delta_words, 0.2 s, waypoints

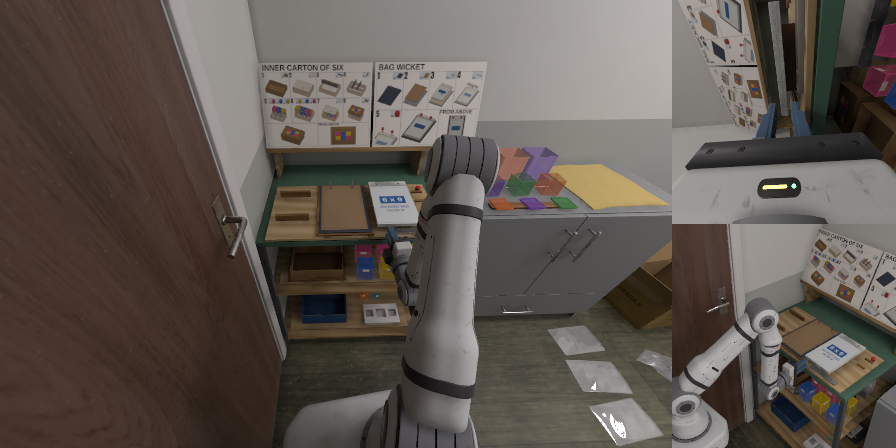R 176 585 616, -12 1 99, 0 100 -1, 20. Base. Camera 628, 0 66 75, 100 0 0

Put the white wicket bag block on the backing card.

R left 1 up 1 away 16
